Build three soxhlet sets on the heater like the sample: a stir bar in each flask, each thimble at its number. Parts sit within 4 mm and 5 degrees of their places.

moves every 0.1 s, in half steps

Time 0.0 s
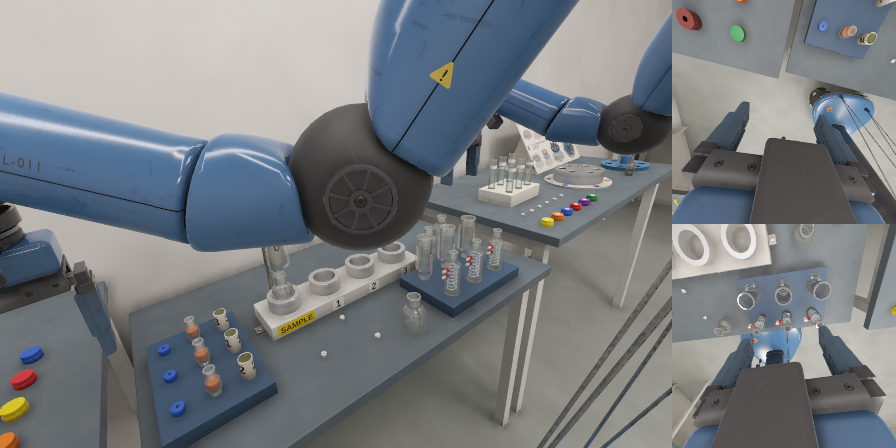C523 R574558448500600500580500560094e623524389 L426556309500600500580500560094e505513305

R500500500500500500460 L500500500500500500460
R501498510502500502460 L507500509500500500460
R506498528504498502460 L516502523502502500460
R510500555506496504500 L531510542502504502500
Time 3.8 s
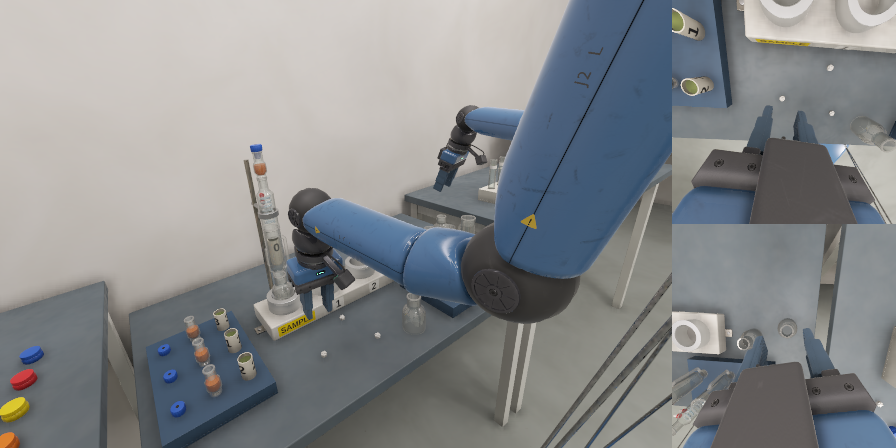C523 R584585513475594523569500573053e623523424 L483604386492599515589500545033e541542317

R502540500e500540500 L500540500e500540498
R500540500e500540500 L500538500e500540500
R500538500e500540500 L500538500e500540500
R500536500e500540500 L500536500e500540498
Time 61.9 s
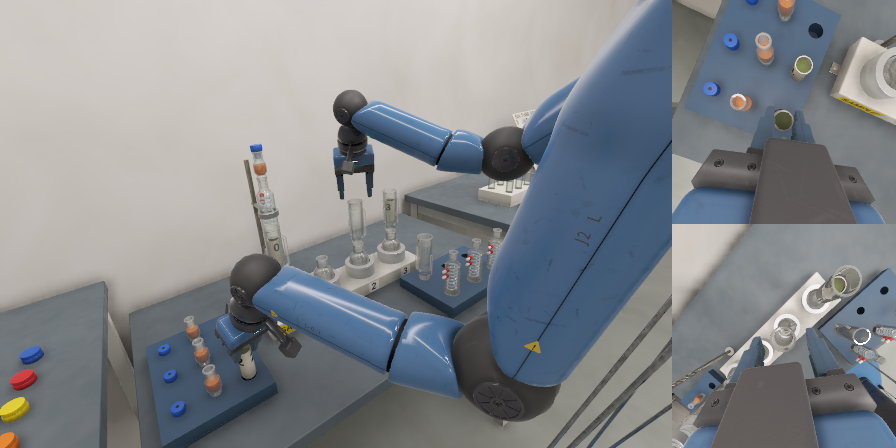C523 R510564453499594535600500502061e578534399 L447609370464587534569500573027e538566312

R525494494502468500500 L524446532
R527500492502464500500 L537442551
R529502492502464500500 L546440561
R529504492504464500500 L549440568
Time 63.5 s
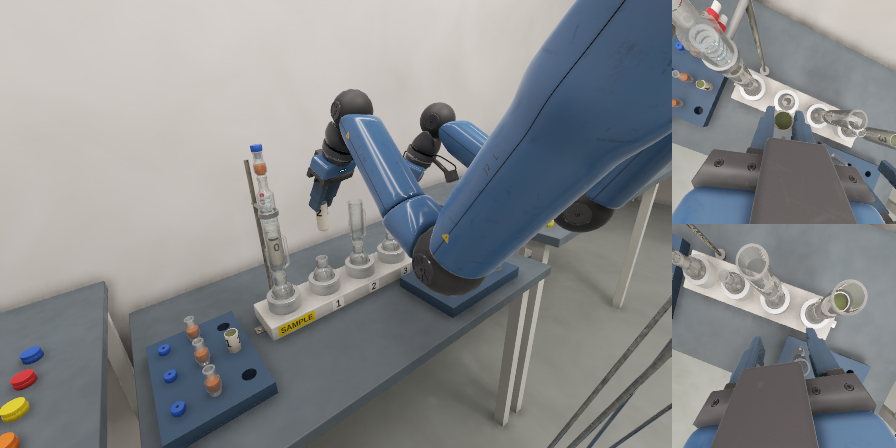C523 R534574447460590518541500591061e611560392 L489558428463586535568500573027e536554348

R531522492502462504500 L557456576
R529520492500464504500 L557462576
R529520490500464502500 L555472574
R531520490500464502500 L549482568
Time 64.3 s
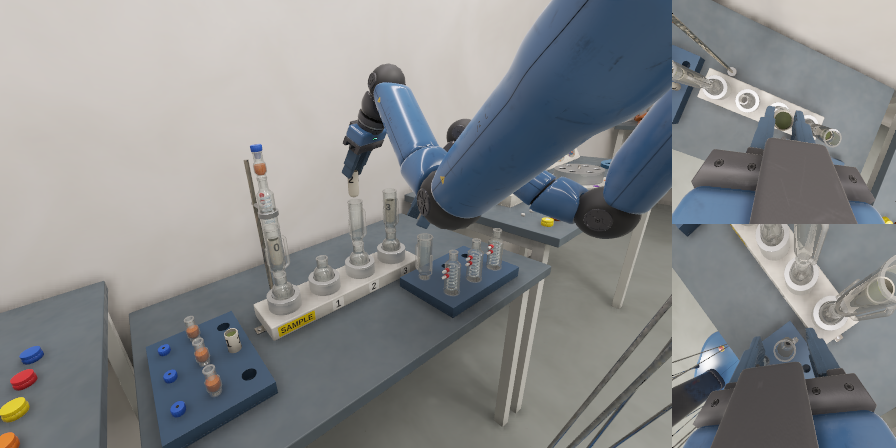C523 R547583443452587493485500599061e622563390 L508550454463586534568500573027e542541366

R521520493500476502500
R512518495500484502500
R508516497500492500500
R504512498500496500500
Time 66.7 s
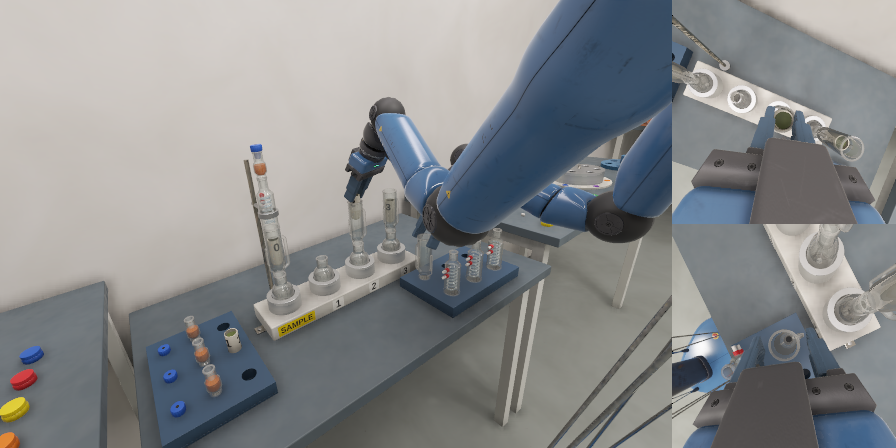C523 R551597442452587486472500596061e625564388 L508566454464587534568500573027e543545362

hold
hold
hold
hold
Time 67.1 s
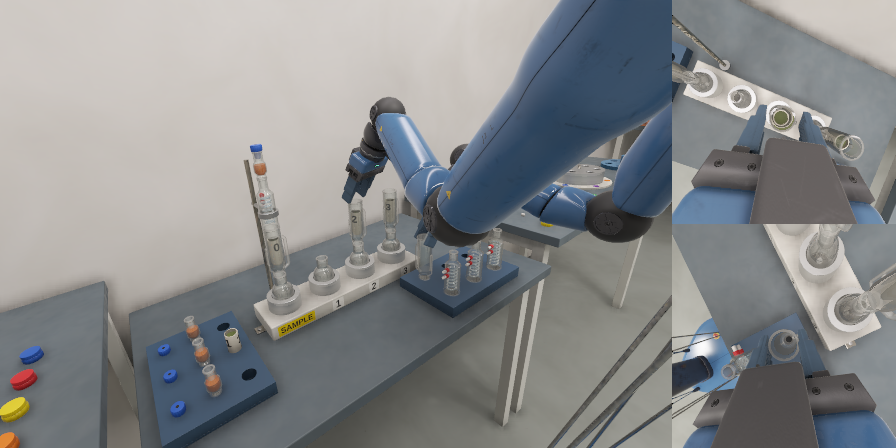C523 R551597442452587485472501596039e625564388 L508566454464587534568500573048e543545362

R500490498 L496494498
R500474498 L491482491
R496460500500502500490 L478480472
R492456499500506500500 L461490449
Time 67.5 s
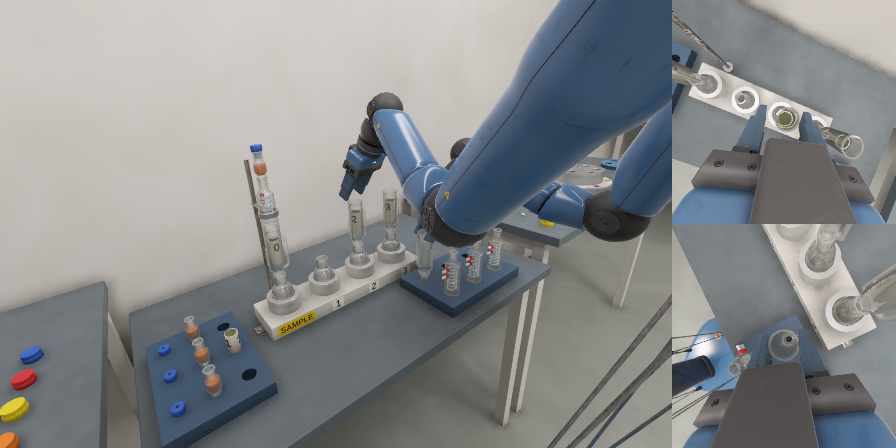C523 R551593442452587486472501596039e625564389 L505563451464587534568500573048e542546361

R480458497500512500500 L447504432500502500500
R464464495500522500500 L435514423
R454470495500530500500 L431522421
R448474494500534500500 L433532421
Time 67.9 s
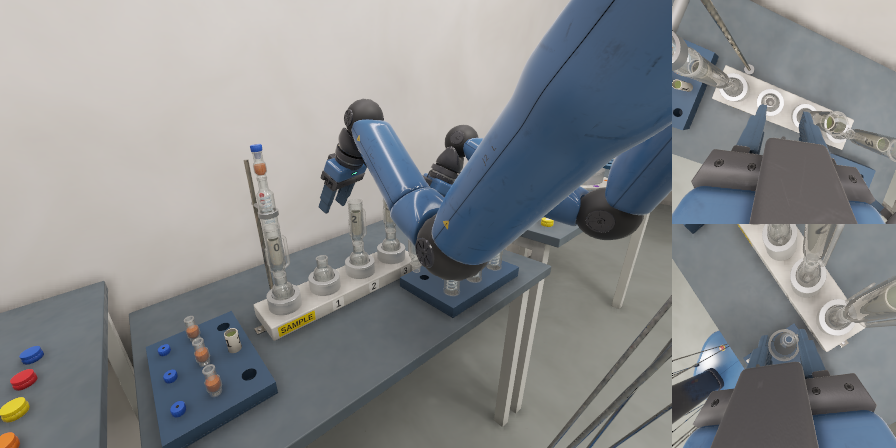C523 R543585441451587493488501599039e621563389 L492566435464587535569500572048e537553349

R448474494500536500500 L435540423498502500500
R448474494502536500500 L437544427
R448476492502536500500 L437546429
R448476492500534502500 L435548431500500500500
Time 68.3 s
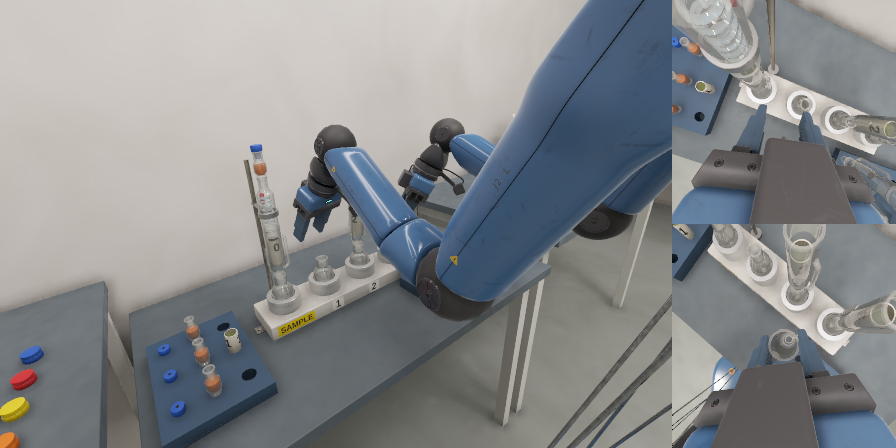C523 R532579440451587508516500599039e616562388 L477575419465587534570500571048e535559337

R448476494500534502500 L432550435
R450476494500536500500 L430552437
R450476494500536500500 L428554441
R448476496500536500500 L426554445
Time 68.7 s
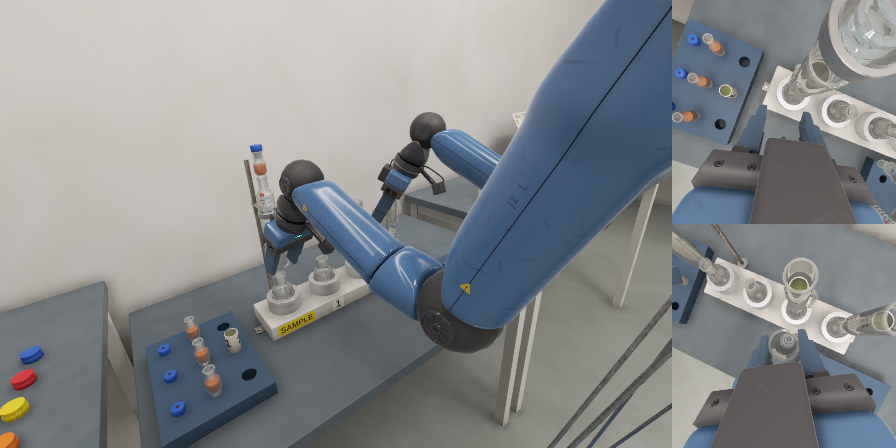C523 R520574439455587521542500591039e607559388 L462587405465587534570500571048e532562328

R448478496500536500500 L423554448
R448478496500534500500 L421552452500498500500
R448478496500534500500 L423550456
R448478496500536500500 L429548461500498502500
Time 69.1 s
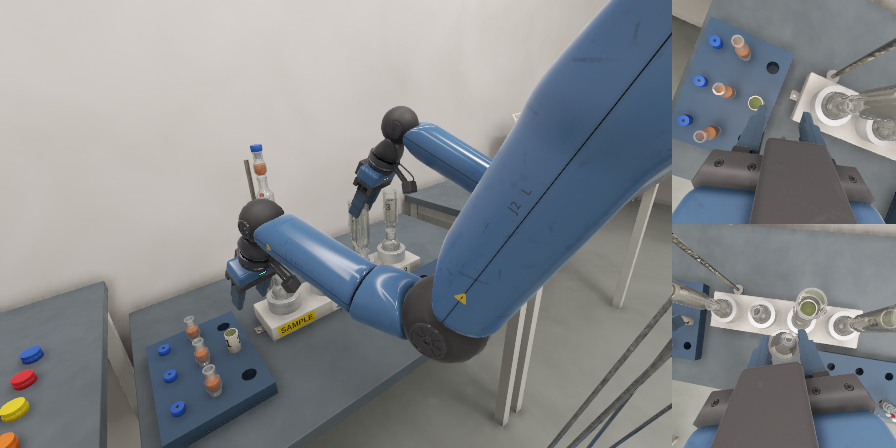C523 R509570438462587532565500576039e596553388 L444599394465587534570500572048e527561325

R446480498500536502500 L440542468
R446482500500536502500 L460534477502498502500
R448482500500536500500 L477524488
R448482498500534500500 L490516495
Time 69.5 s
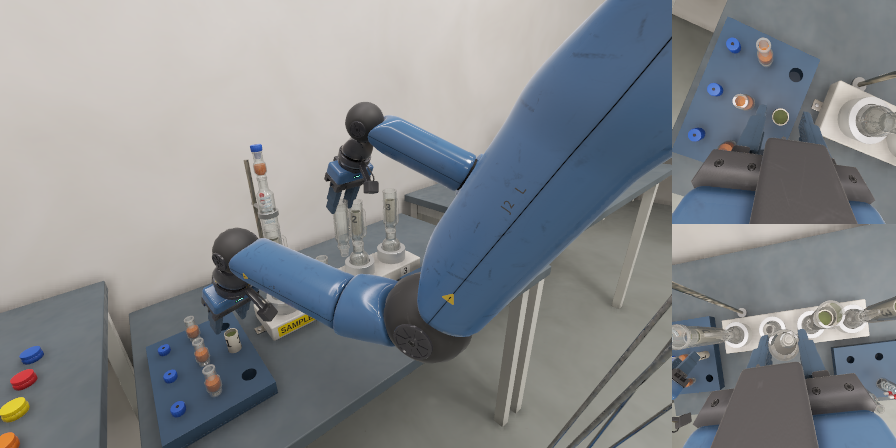C523 R496566438473587541583500555039e583544388 L434607389464587535569500573048e522559324

R448484498500532500500 L498508498
R452488501500530500500
R462494501500526500500
R472500498500518500500
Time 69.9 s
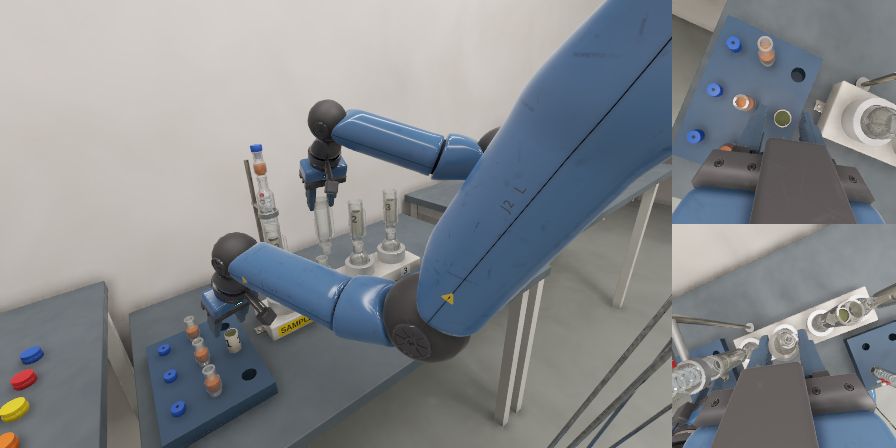C523 R486564438483587547594500534039e570530388 L434609389463586534569500573048e522559324

R484504499500510502500
R492506499500506502500
R498506500
L500500500
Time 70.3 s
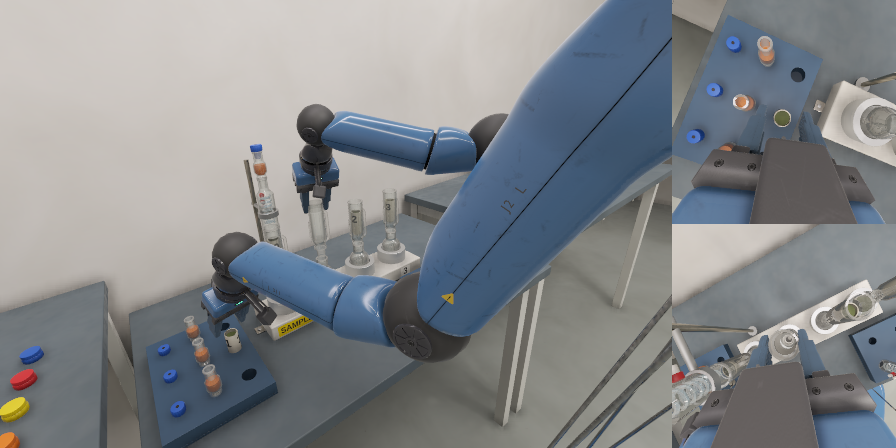C523 R483565438486587547596500529039e568526388 L434609389463586534569500573048e522559324

hold
hold
hold
hold
R500508500 L500510500
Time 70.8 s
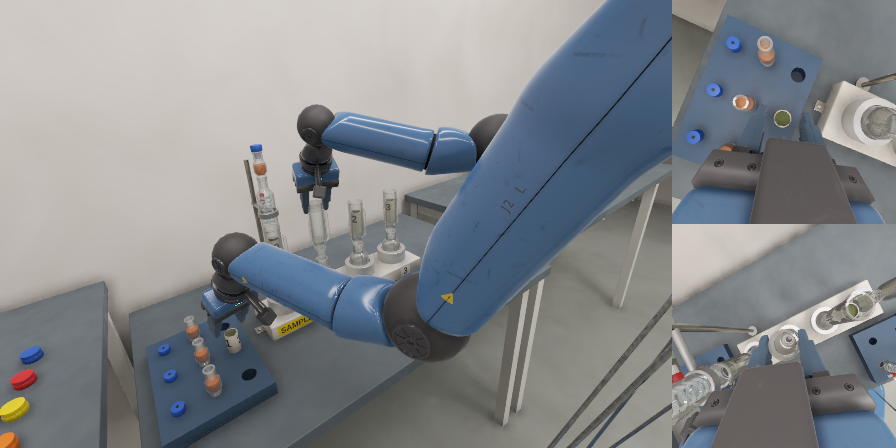C523 R483565438486587547596500529039e568527388 L434609389463586534569500573048e522559324

R500520500 L500522500
R500526500 L502526500
R502528500 L500522500
R502522500 L500516498
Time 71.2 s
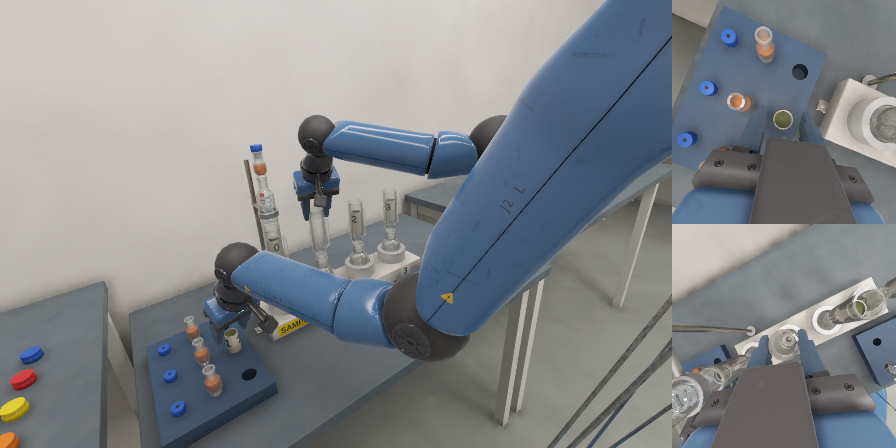C523 R483571438486587547596500529039e568527388 L434614389464587534569500573048e522559324

R502514498 L500508498
R500504498 L502504500
L502502500
hold
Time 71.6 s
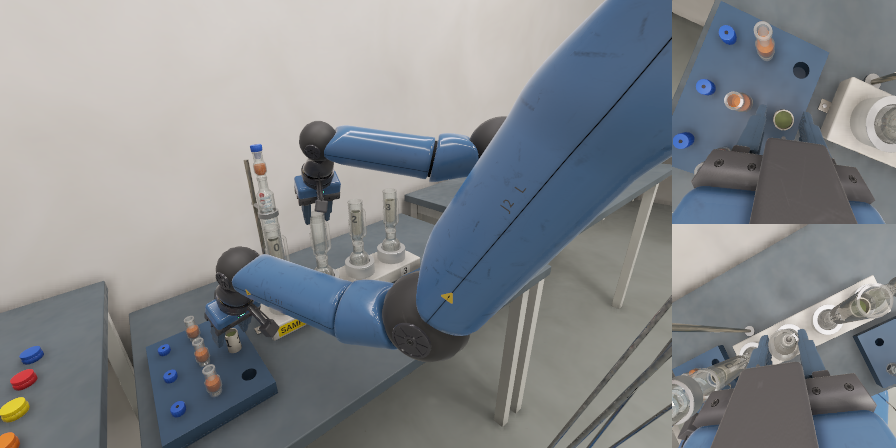C523 R483572438485587548596500529039e568528388 L434615389463586534569500573048e522559324

hold
R500502500500500500522 L500498500500500500478
hold
hold
hold
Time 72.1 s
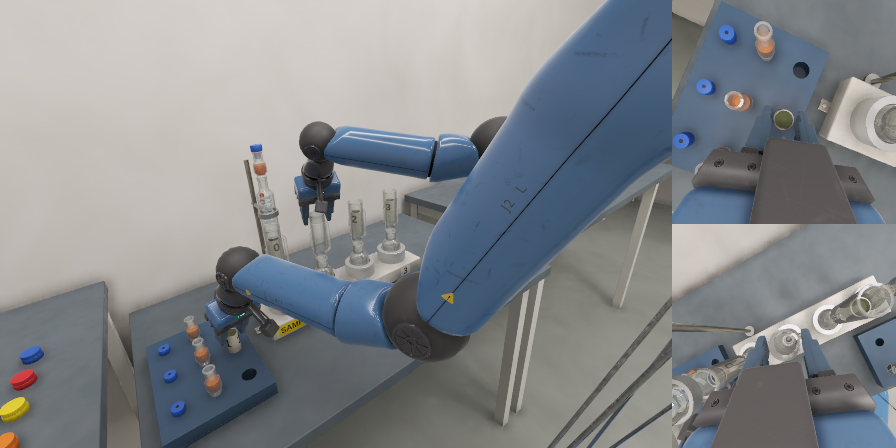C523 R483573438486587548596500529047e568528388 L434615389463586534569500573036e522559324

R500500500
hold
R502488500 L500490500
R500472500 L500474500
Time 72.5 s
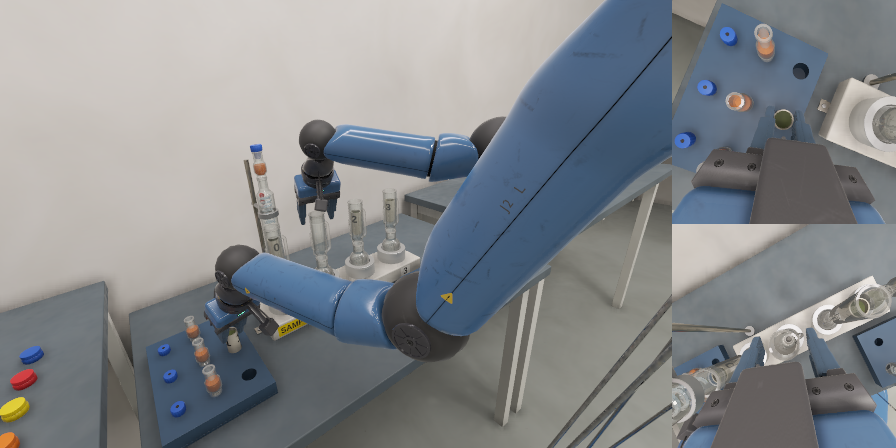C523 R483572438486587547596500529061e568528388 L434614389463586534569500573027e522559324

R502462500 L504460500
R508460499500498500500 L508450503
R518468495500490500482 L519440511
R535482492500480500500 L537432521
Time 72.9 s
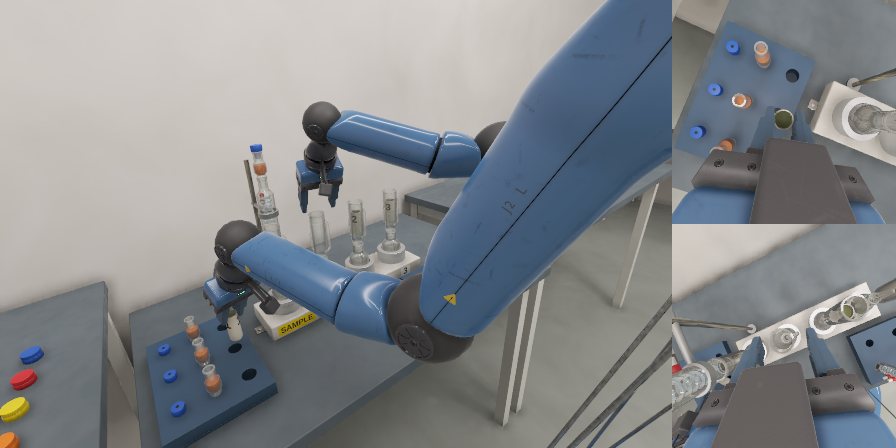C523 R486564437483587547594500534061e570530388 L437602390463586534569500573027e523560324

R551494492500474500500 L552426530
R563502488500468500500 L560424534500498500500
R569508487500466498500 L562426534
R569512487500464498500 L562428534
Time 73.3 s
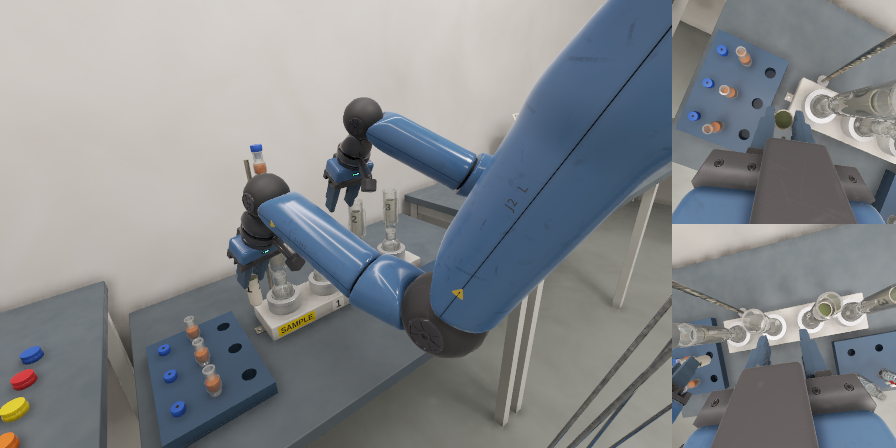C523 R500564434472587541583500556043e583545386 L450585398463586534568500573027e527561326

R567516487500464500500 L560426536
R569520487500466500500 L557426540
R571524487500466500500 L557428542
R571526489500464500500 L555428546
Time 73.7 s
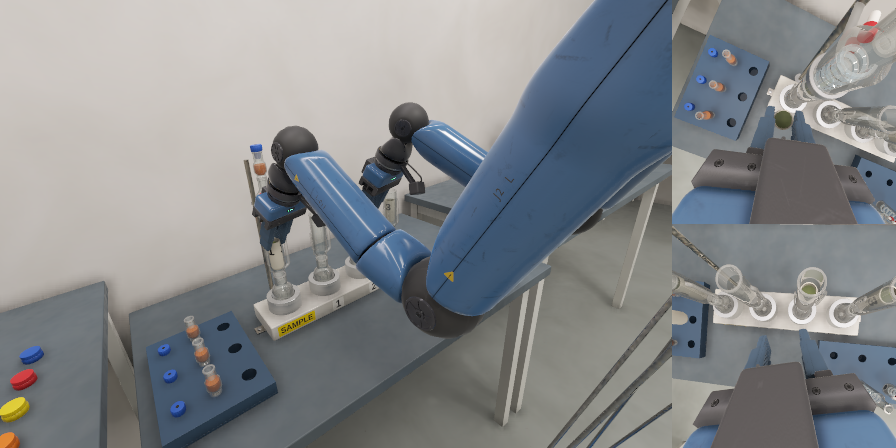C523 R516569431461587532564500577043e600556385 L463569406463586534568500573027e529559332

R571526489500464500500 L552428552
R569528487500464500500 L550430556
R569528487500466500500 L548438564
R573528489500466498500 L545446573
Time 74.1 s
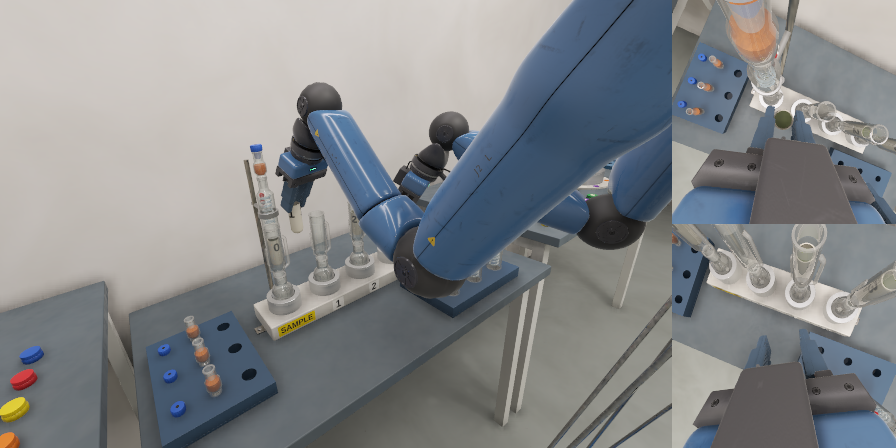C523 R531575429454586520541500591043e616564381 L474554420463586534568500573027e529554344

R573530489500464498500 L541458575
R573530487500464500500 L535472573
R573528487498464500500 L528486562
R573528487498464500500 L521496546
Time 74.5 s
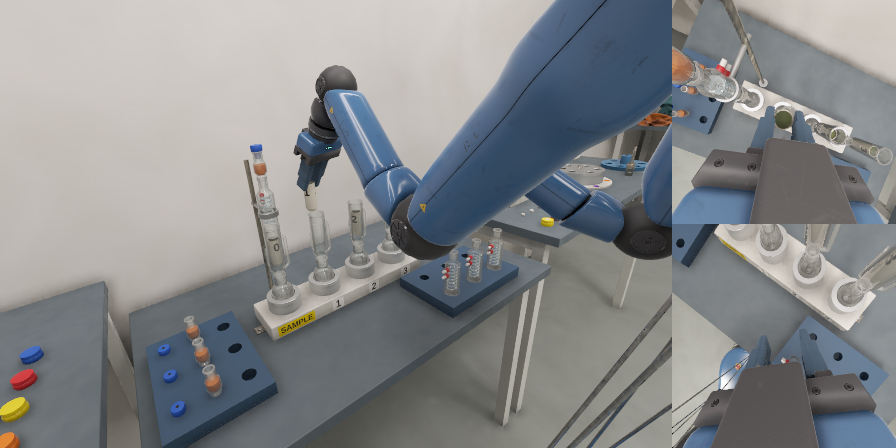C523 R548582426450587506513501599043e629567376 L482549435463587534568500573027e530546356

R569530487500466500500 L512504527
R563530488500470498500 L505508512
R551526490500476498500 L500508504
R537522493500482500500 L500504500
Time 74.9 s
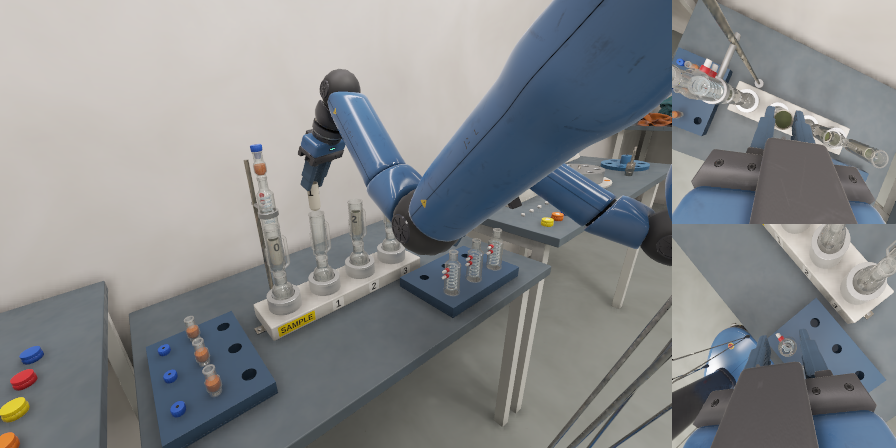C523 R561588424450587496492500600043e637568371 L483551438463587534568500573027e531545358

R524520496500488500500
R512516499
R504510498
hold
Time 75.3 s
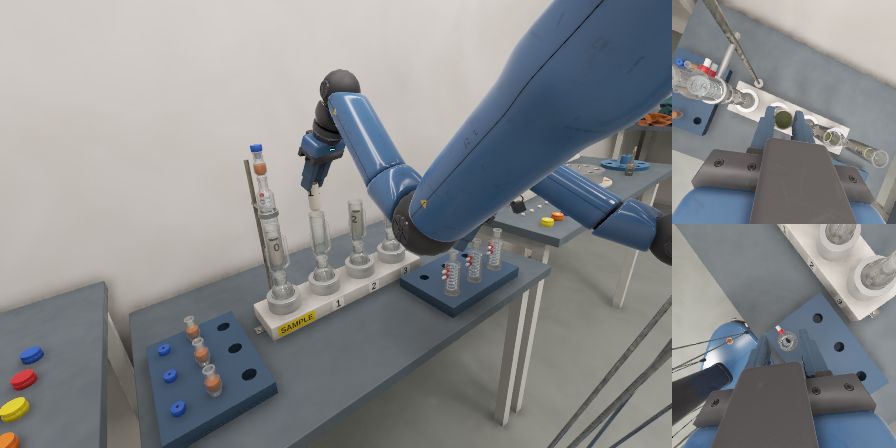C523 R563591423450587494489500599043e640568369 L483551438463587534568500573027e531546357

hold
hold
R500514502 L500516500
R500530502502498500500 L500532498500502500500
R500534500 L500544498
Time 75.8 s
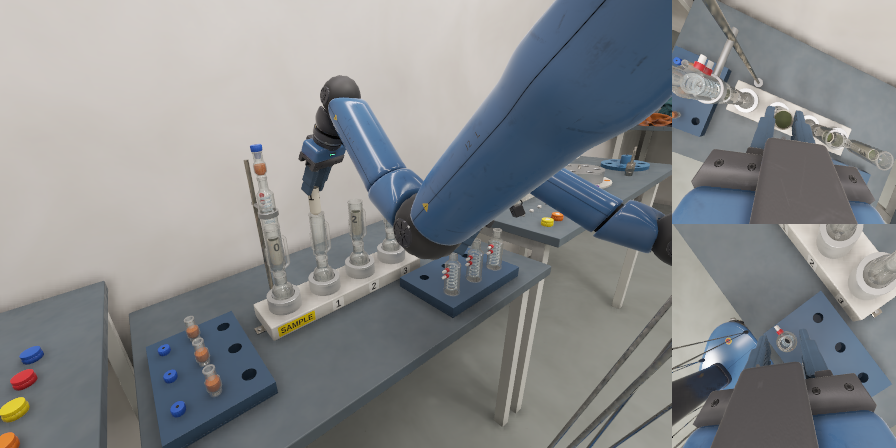C523 R563594424450587494488500599043e640568368 L483554438463587534569500573027e531547356

R500530500500500500500 L500548498
R500520500 L500544500
R502512498 L500534500
R502506498 L500522500
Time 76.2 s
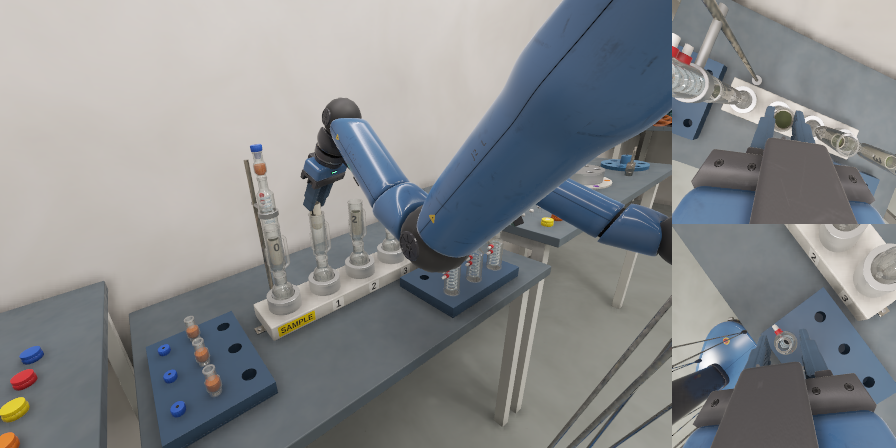C523 R563599424450587494488500599043e641568367 L483563437464587534569500573027e533550352

R500502500 L500514500
hold
hold
hold
R500498500500500500472 L502500498500500500521
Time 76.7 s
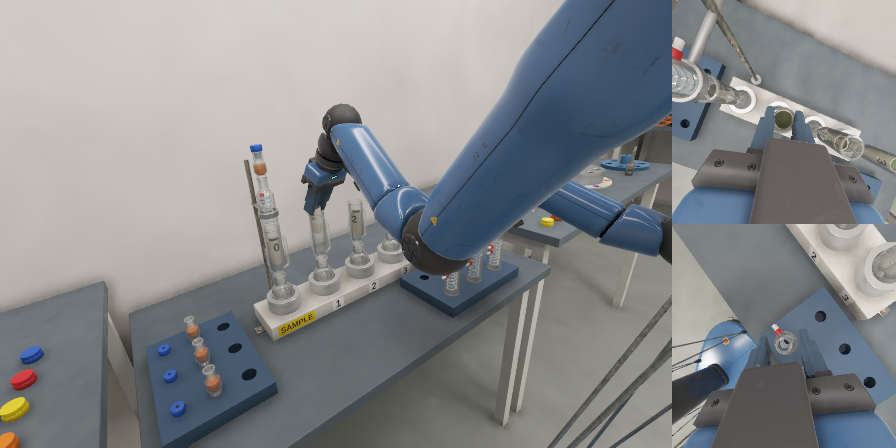C523 R563599423450587494488500599043e641568367 L482566438464587534569500573027e533550352

hold
hold
L500498500
hold
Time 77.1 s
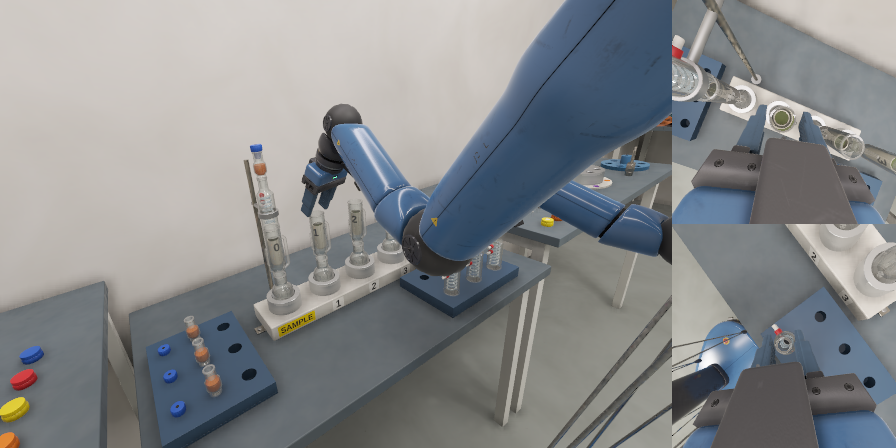C523 R563599423450587494488500599023e641568367 L483566437463587534569500573048e533551352

hold
hold
hold
R500490500 L498494496
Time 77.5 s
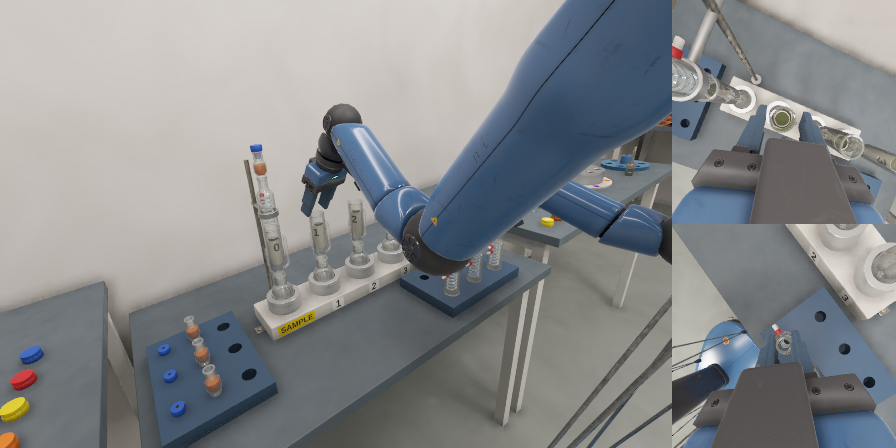C523 R563599424450587494488500599022e641568367 L483566437464587534569500573048e533551352

R500474500500500500490 L495484488
R496458500500502500500 L486482467498498498500
R490450501500506500500 L474492440498496498500
R474444504500514500500 L464502419498494498495
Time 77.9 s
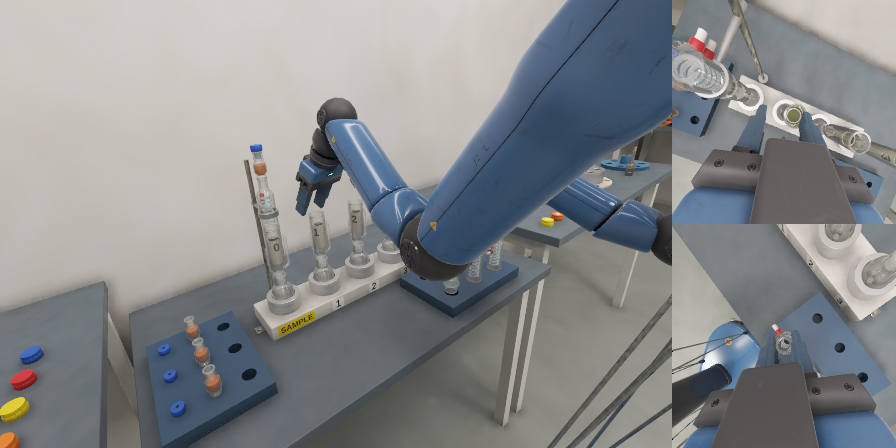C523 R562591424450587495490500600022e639568369 L479563430464587533568500574048e532552349

R455440507500524500500 L454510407498494498500
R441438510500532502500 L444516406
R437440514500534502500 L440524414500496500500
R437442514500534502500 L434528419
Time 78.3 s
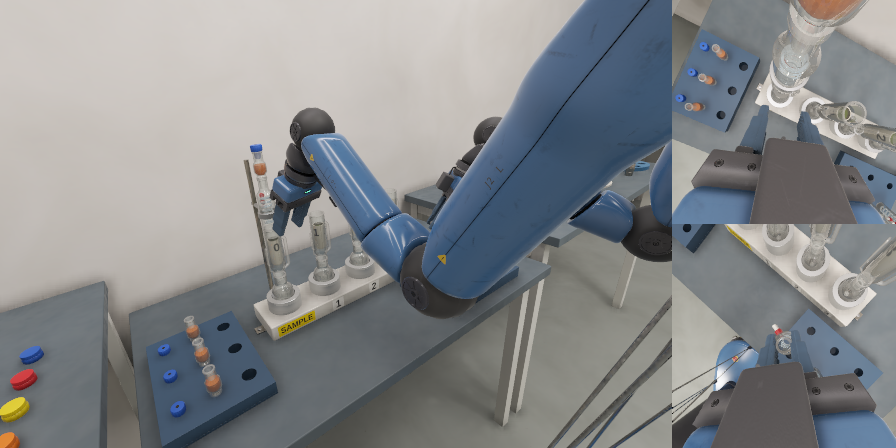C523 R552580426450587505509500600022e631567376 L469566412464588532565500576043e529558337

R437442514500536502500 L427532427
R437442512502536502500 L423534432
R439442512502534502500 L420536436500498502500
R439442512500534502500 L418538440
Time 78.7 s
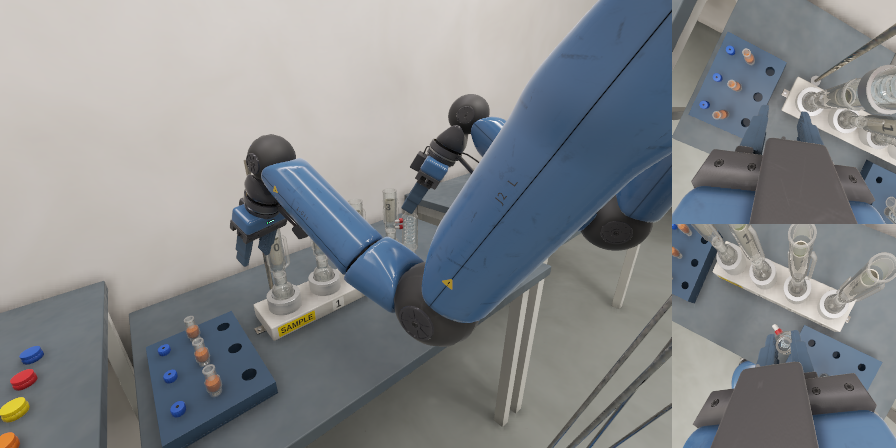C523 R536565429453586520539500592022e617564382 L451575394463587531564500577043e526559329

R439442512500536502500 L416538444
R439442512500536502500 L416540446
R439444512500534500500 L415542448500502502500
R439446512502534500500 L417544450502502502500
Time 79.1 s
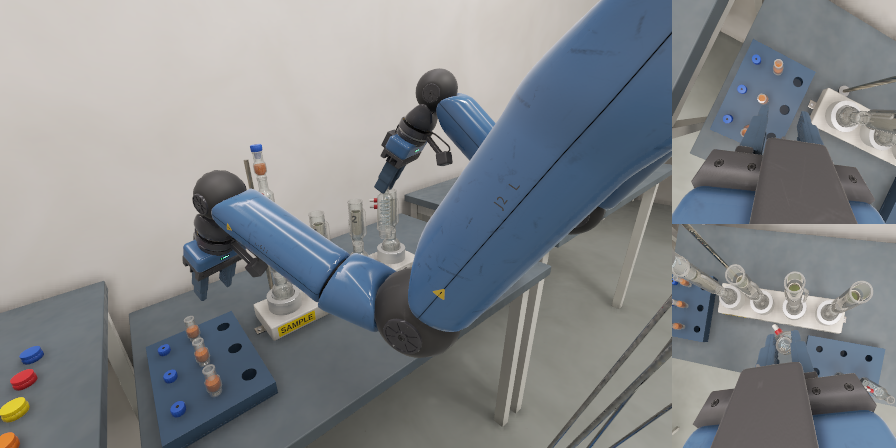C523 R524554431459586531560500580022e600556387 L434583384463587531564500577043e518558324

R439448512502536502500 L419550452
R441450510500536502500 L423558458500502502500
R441452510500534500500 L428568465500504502500
R439456510500534500500 L442576474500504500500
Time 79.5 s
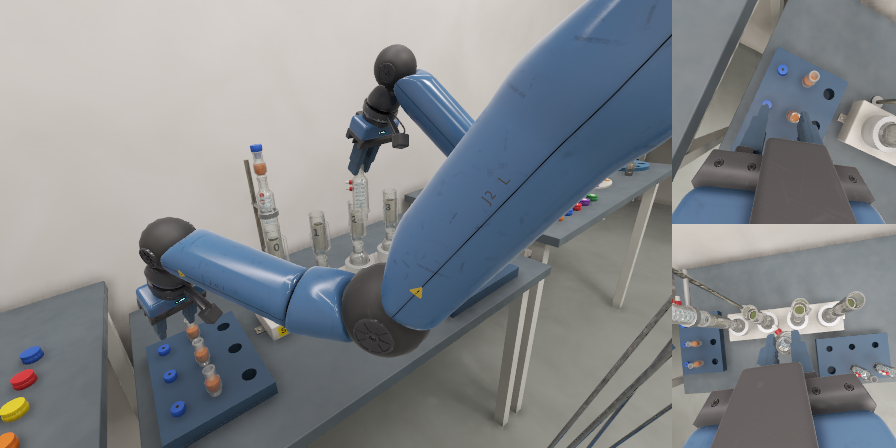C523 R509542434470586542582500558022e583544388 L414597373463587533566500575043e509554322

R437462510500536500500 L457582485500504500500
R439468510500536500500 L470574494500504502500
R439474510500534502500 L484556499
R441480508498532502500 L494536500500502500500
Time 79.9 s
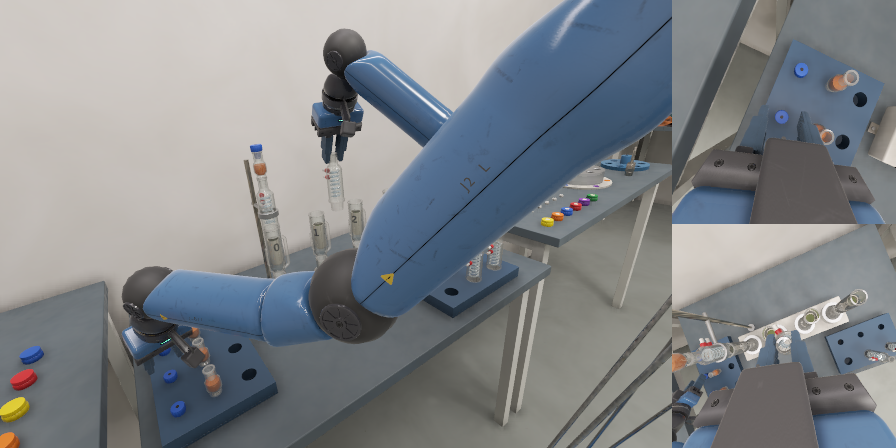C523 R495535437483586549594500533022e569528389 L407613370464587534568500573043e502549322

R445488506498530500500 L500520502
R456496505498524500500 L502510502
R468502504498516502500
R480506501500510502500
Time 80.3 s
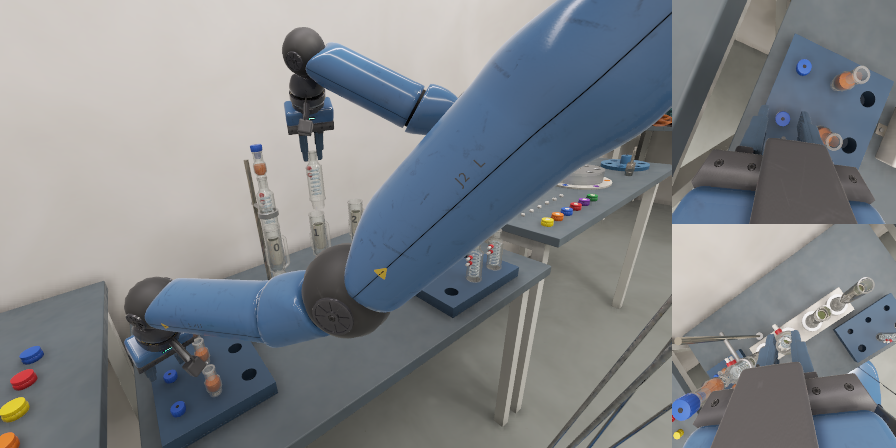C523 R485534438493587550599500515022e561513389 L407617371464587534568500573043e501548323

R492508499500506500500
R498506500
hold
R500500500
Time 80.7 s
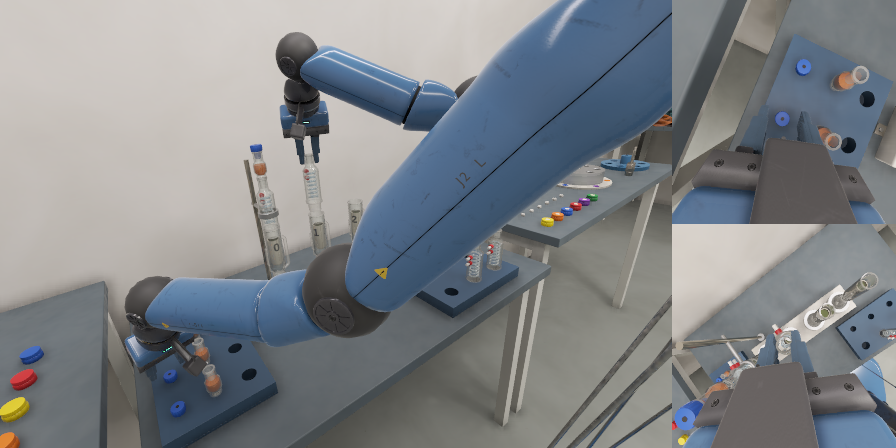C523 R483535438494587550599500512022e560511389 L407617371464587534568500573043e501548323

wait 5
R502498500
hold
hold
hold
R502508498 L500510500
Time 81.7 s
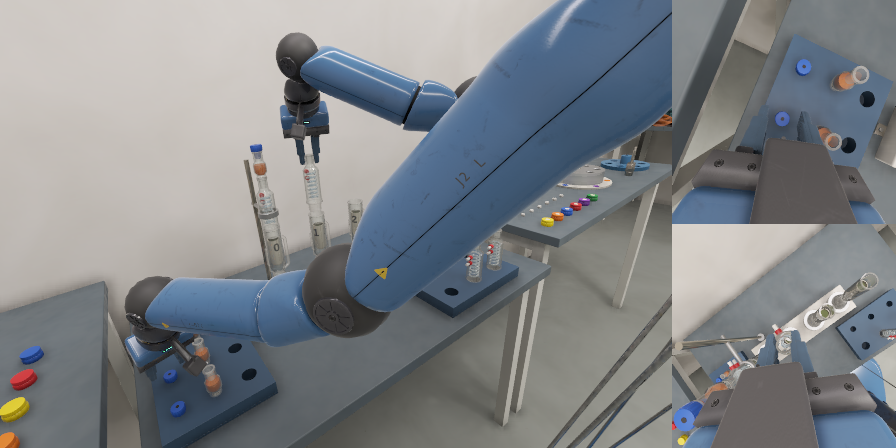C523 R483536438494587550599500512022e560511389 L407617371464587534568500573043e501548323

R502520498 L502520500
R502528500 L502522500
R502530500 L500518498
R502524500 L500512498
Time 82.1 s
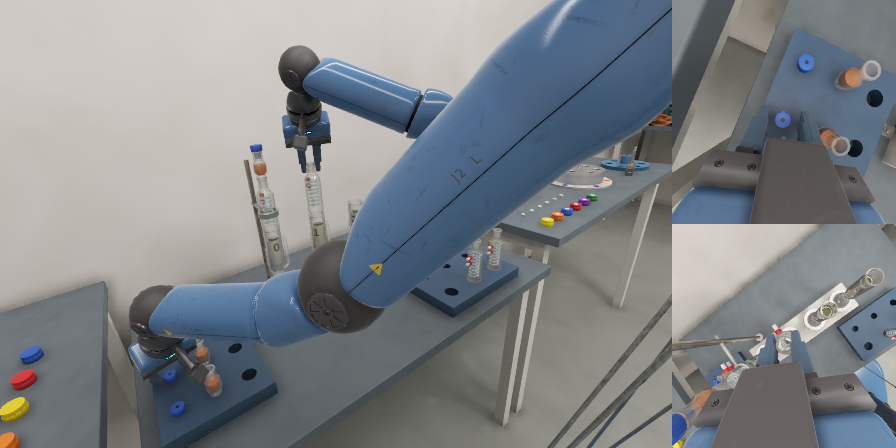C523 R484541438494587550599500512022e561514389 L407621371464587534568500573043e500547323

R500512500 L500508500
R500504500 L500504500
hold
hold
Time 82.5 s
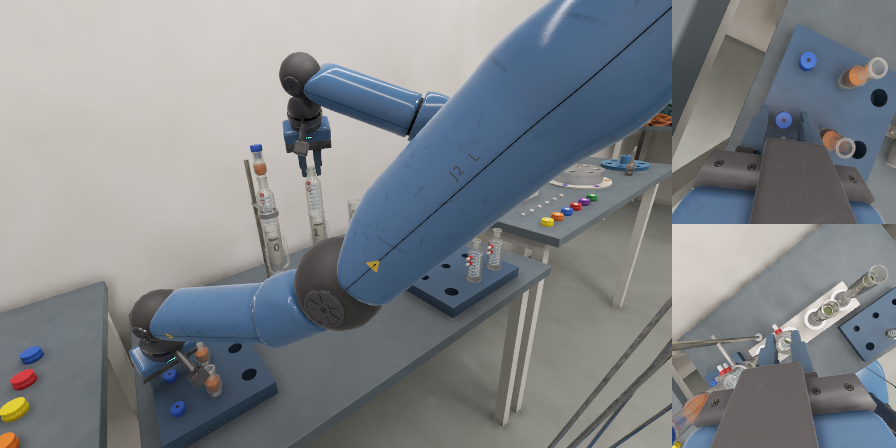C523 R484543438494587550599500512022e561515389 L407622371464587534568500573043e499546324

hold
R500502500500500500521 L500500500500500500469
hold
hold
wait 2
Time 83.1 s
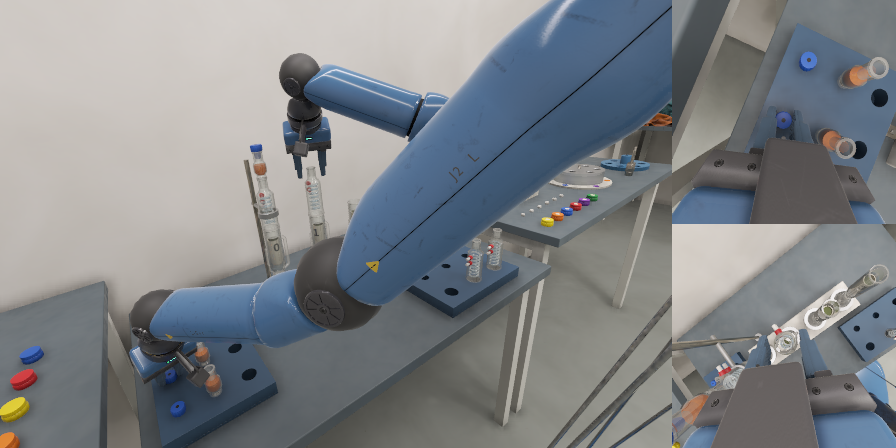C523 R484543438494587550599500512043e561515389 L407622371464587534568500573022e499546323

hold
L502498500
hold
R502490500 L500492500
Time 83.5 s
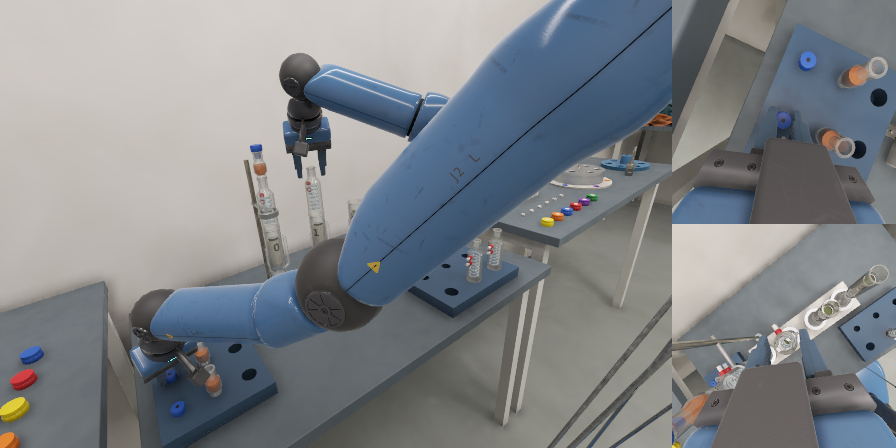C523 R484543438494587550599500512043e561515389 L407622371464587534568500573022e499546323

R502472500 L500478500
R506458498 L504460502
R514458499500496500500 L512444507
R534470498502492500500 L521434514
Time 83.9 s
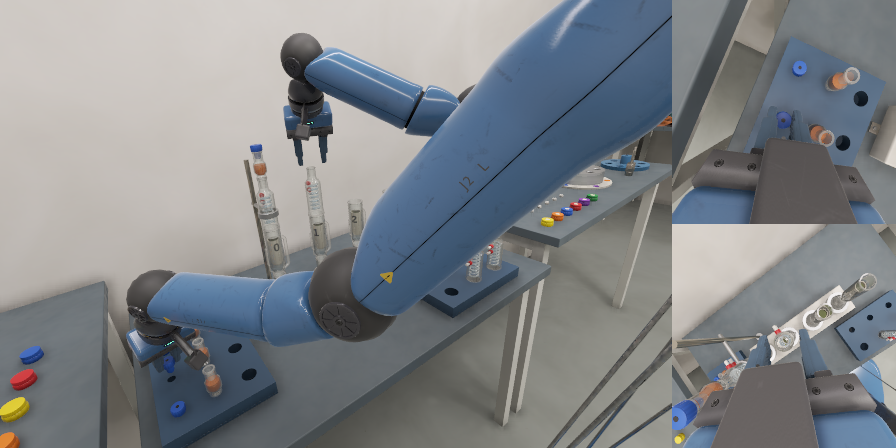C523 R486535438493586550599500514043e561514389 L408612372464587534568500573022e503549323

R562490496506486502500 L535434520
R582510496508482503500 L542442527500500502500
R592528496506480500500 L544454531
R594544499506478500500 L538472527
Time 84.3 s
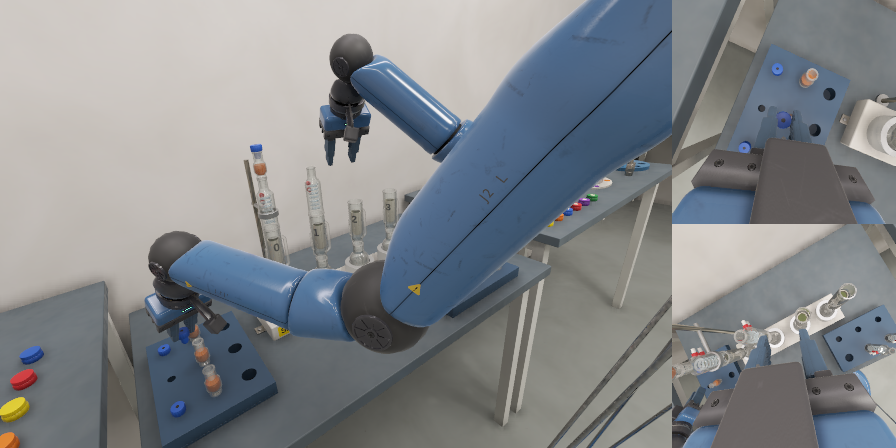C523 R501537437485584552597501526043e573533387 L416601377463586534568501573022e510554323

R590556498504480500500 L529492518
R586562498504480500500 L517504511
R586564498502482498500 L508510505
R586564496502482498500 L502508502
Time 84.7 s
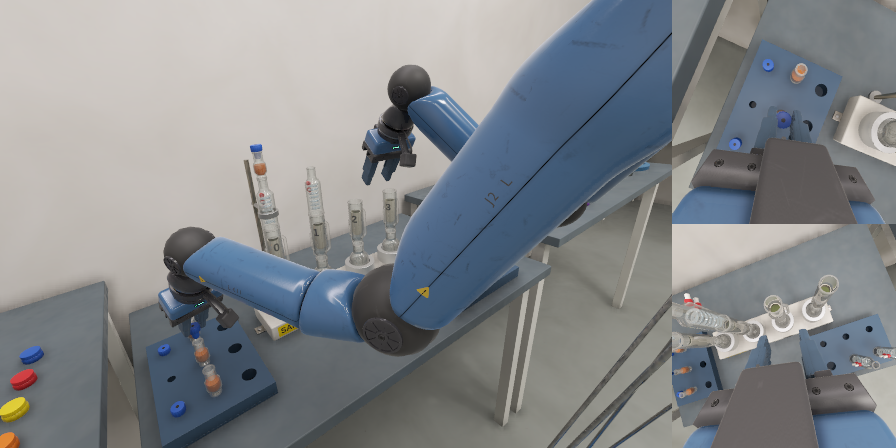C523 R523552436476582551591500542043e593552385 L421602380463587534568500573022e513556323

R578558498502484500500 L500504500
R568550497500486500500
R550538498500490500500
R532524498500494500500
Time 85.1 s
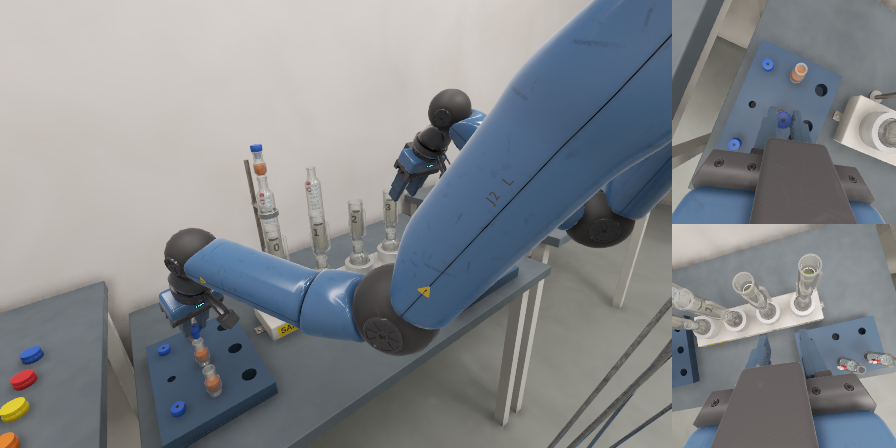C523 R537562436470582549586500551043e611562381 L421602380463586534568500573022e513556323

R518514499500496500500
R510508499
hold
R502500500
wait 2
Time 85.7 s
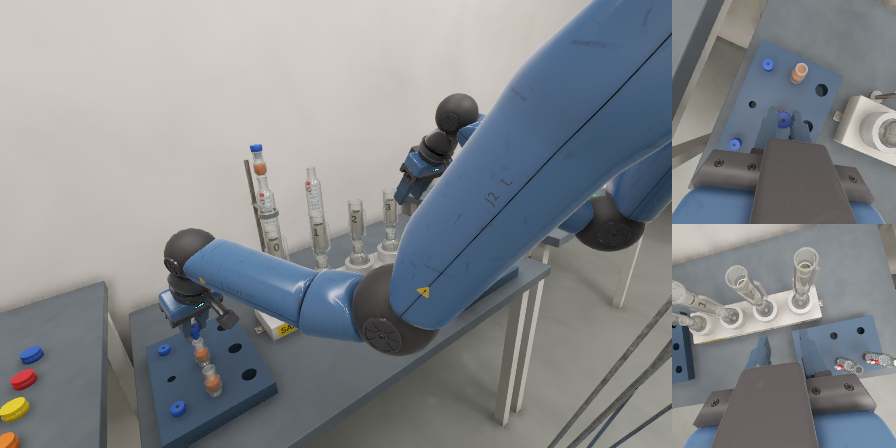C523 R539563436470582549585500552043e614563380 L421602380463586534568500573022e513556323

L500510500500500498500
L500522500
L500530500
L500534500
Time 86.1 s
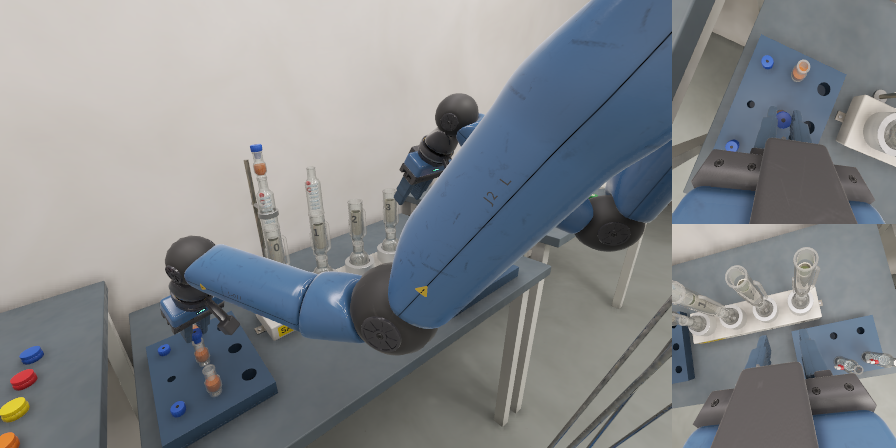C523 R539563436470582549585500552043e614563380 L421605380464587534568500573022e513555324

L502530500
L502526498
hold
hold
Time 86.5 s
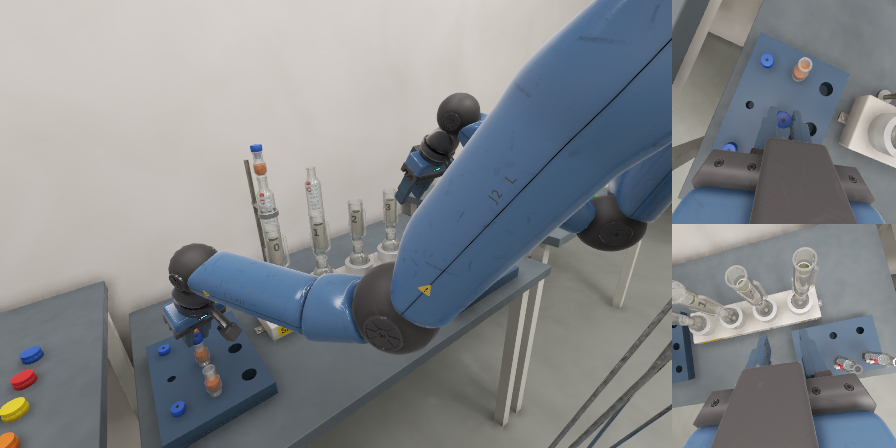C523 R539563436470582549585501552043e614563380 L420608380463586535568500573022e513555323

hold
R496498502 L502516498
R496486502e500486500 L502504498e500486500
R498470502e500468500 L502488498e500468500
